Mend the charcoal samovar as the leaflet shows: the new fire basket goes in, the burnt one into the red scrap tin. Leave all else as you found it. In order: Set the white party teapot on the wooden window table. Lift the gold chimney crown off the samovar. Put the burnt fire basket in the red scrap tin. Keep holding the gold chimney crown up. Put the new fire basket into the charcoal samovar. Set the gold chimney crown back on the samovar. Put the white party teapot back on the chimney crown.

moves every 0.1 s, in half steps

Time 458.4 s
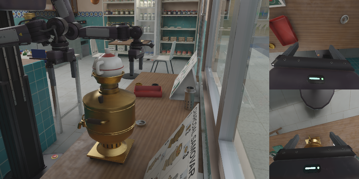C520 R427566454500600500542500591110e337524451 L503577533500600500458500409110e414521549

R498498498500500500460 L498498498500500500460
R499500494498498498460 L496490491499500496460
R501504485495494497460 L498480478496502491460
R504508471491486494500 L496464458493504485500
R510510455486480489500 L494446438491504477500
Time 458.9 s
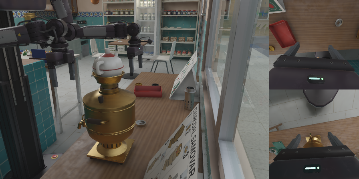C520 R428567450503600494535504594089e336524449 L503571527509600496456500410096e411522548

R514510444481478485460 L493434422488504472460
R515506440479476486460 L490428416488506470460
R514502438479474486461 L489426412488506468467
R516498438479472486500 L489426414488506470500
R517492440481472485500 L488428417486506472500
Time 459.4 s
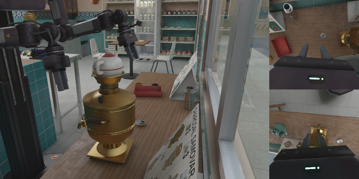C520 R432568433520595478513520597028e333522433 L500551503536592484452503412041e401524549

R517486440482472489500 L486428415487506474500
R514476436482472493500 L481428414485506476500
R515464432484468499500 L479428414485506476500
R513450430484466503500 L475430415486506478500
R513438430487468505500 L473430416486504480500
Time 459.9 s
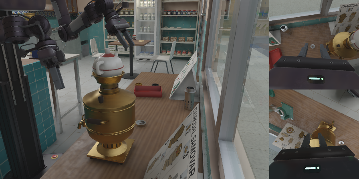C520 R437558414530591471484535592028e331520428 L495532479554579470449503414041e405523554

R512436435487468505500 L471434414484506479500
R509442441485468505500 L469438412483506477500
R505448444485468505500 L464446409486508482500
R504452446485466505500 L461452406489512488500
R501460451485466505500 L459460402495516493500
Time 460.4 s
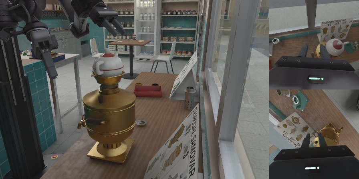C520 R439544398535589469455545577028e339524439 L485517453562565457442501418041e421518555

R498466456485468505500 L456466399498520498500
R497474462485470507500 L454474401500522502500
R495478466487470507500 L453480407500522502500
R495484476489476504500 L461488426500518502500
R496490489492484502500 L474492452498512502500
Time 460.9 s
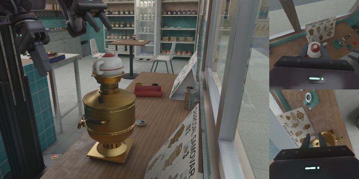C520 R438539388539587469434550557028e348524444 L474512429553566447429501430041e422516537

R497492494496490501500 L485494476498508500500
R500494500498496500500 L493496493
L498498500
hold
L498500502
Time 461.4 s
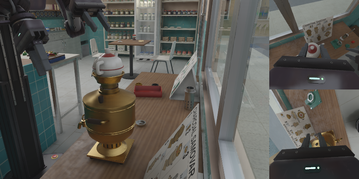C520 R438538387539587469432550554028e349524445 L473512426552566445427500432041e421515534

hold
hold
hold
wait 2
R497496505 L497496505
L497496507
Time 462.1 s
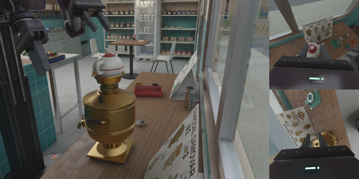C520 R438538388539587469432550554028e349524445 L473511426551566445427500432041e421516534

hold
hold
hold
L504510499
L511524496
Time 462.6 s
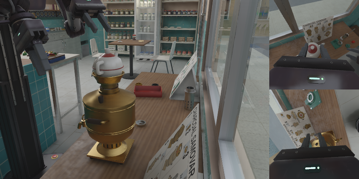C520 R438538388539587469432550554028e349524445 L474513426551566445427500432041e420516534

L519540492
L522550490
L517550493
L508542498
L500530502
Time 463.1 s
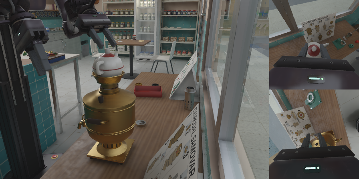C520 R438538387539587469432550554028e349524445 L478526424551566445427500432041e417517534

L499522504
hold
R499498504
L498498502
L498498502500500502460
L498498502500500502460
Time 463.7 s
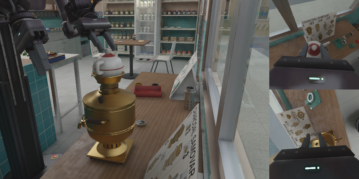C520 R438538388539587469432550554028e349524445 L478528424551566445427500432041e417517534

L499500504500500500460
L499498504
hold
L498498502500500500469
hold
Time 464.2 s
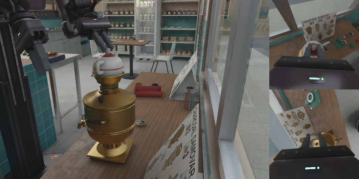C520 R438538388539587469432550554028e349524445 L478528424551566445427500432019e417517534

hold
hold
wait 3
L499486504
R499498504 L499472504
R505498515500496500500 L501444504
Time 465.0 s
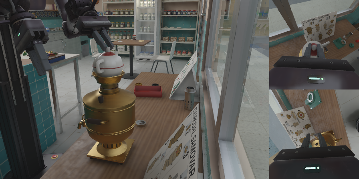C520 R438538388539587469432550554028e349524445 L478526424551567445427500432019e417517534

R512500530500492500500 L501426514500500498500
R522502551498486500500 L510428541500498492500
R532504569498482500500 L520448570499496484500
R541506584500478500500 L524478593500496482500
R544506591500476500500 L524508603501496484500
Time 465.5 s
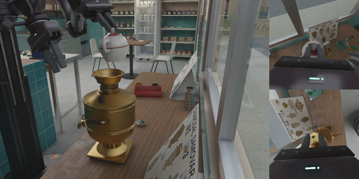C520 R446539402543587475425550544028e348524444 L482512437558562447429507430019e422517543

R544508591500476500500 L522534604502490491500
R541508588500476500500 L519552598506482499500
R540506582500476500500 L516564591507478505500
R536506572502478500500 L513572587507478507500
R525504554502484500500 L510576584507480507500
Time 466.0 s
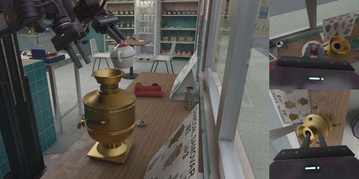C520 R458542425547587484417550526028e352523440 L488527463566564460440511421019e419518565

R515502538500490500500 L507578580507482507500
R506500519 L507580578506482509500
L507582578506480509500
L505584577507480507500
L506584572505482505500
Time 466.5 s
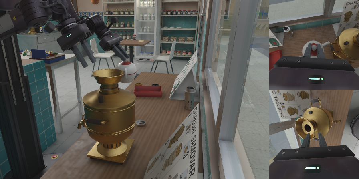C520 R460542430548587486416550522028e353523440 L491550485566571476455513412019e412518577

L507584568499488504500
L507584568494492499500
L505582566491494498500
L504584564489494496500
R498498500 L506586562489494496500
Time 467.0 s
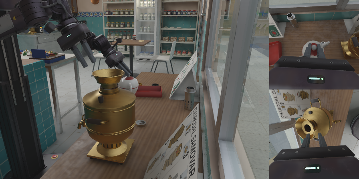C520 R460542430548587486416550522028e353523440 L494574503568569477462507408019e400518584

L505586558489494496500
L506586552491494498500
L502586542491496498500
L501568526
L498550509
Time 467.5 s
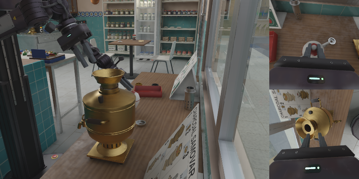C520 R461542430548587486416550522028e353523440 L496598516571566474466500406019e398519583

L496534501
L496522499500500500523
L498510498
hold
hold
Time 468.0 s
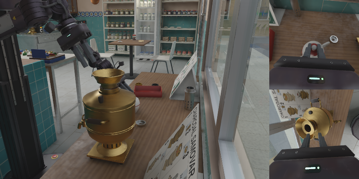C520 R460542430548587486416550522028e353523440 L496604516571566474466500406027e399520579

hold
hold
hold
hold
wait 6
R495500497 L497498496
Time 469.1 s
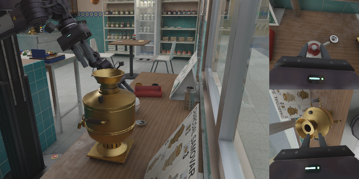C520 R460542430548587486416550522028e353523440 L496604516571566474466500406042e399520579

hold
hold
hold
R506512497
R513528493502500498500
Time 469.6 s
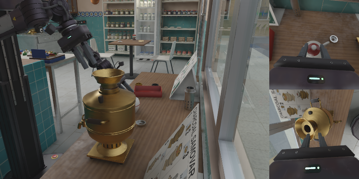C520 R461544429548587487416550522028e353523438 L496604516571566474466499406042e399520579

R518538490
R520542490
R515534493
R509520496
R502508500
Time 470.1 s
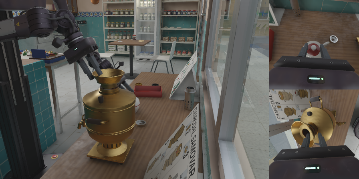C520 R466553427548587487416550523028e353520428 L496604515571566474466500406042e399520579

R498502500
hold
R498498500500500500472
hold
hold
hold
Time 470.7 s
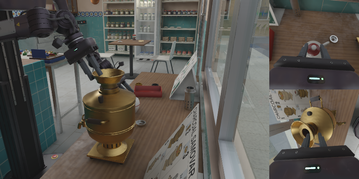C520 R466553427548587487416550523022e353520427 L496604516571566474466500406042e399520579

hold
hold
hold
hold
R498488500 L498482500
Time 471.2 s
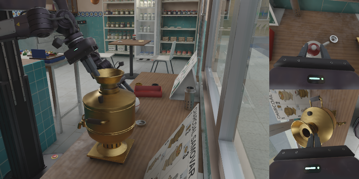C520 R466553427548587487416550523003e353520427 L496604516571566474466500406042e399520579

R498476498 L497462496500500500532
R498456498 L494440489e499490525
R493444497 L491424473500504500500
R488452490500502498500 L486422448500510500500
R484470479500504500500 L479430425500514498500
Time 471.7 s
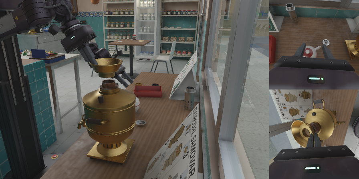C520 R465542426548586487417550523003e357522437 L494586507569566470461499408067e398518585

R474484462500510500500 L477434413500514498500
R463492446500518500500 L477436411500514498500
R450496430500522500500 L476436409500514498500
R441498418500524500500 L474438409500514500500
R438498414500526498500 L474442409500516502500
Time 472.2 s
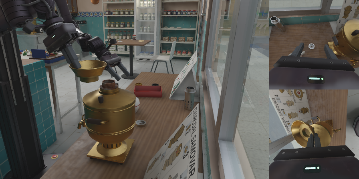C520 R452541408545587479422550539003e352523441 L487569482565565461449500414074e400520578

R438498414498526500500 L474444409500520502500
R443498417498524500500 L474446407500520502500
R449498426500520500500 L474448407501518504500e530508445
R461496444500516500500 L475450405501520504500e531506439
R473498467498512500500 L475454405501520504500e525504432
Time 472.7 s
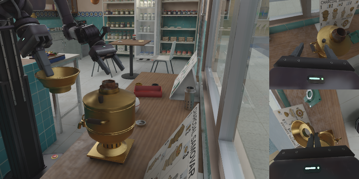C520 R439541388540587470431549553003e348524443 L480555456555568451434499425074e407522565

R485498485 L475458405501518504500e524500426
L475460403503514504500
L478466407502508502500
L484472416502502500500
L488482439502500498500
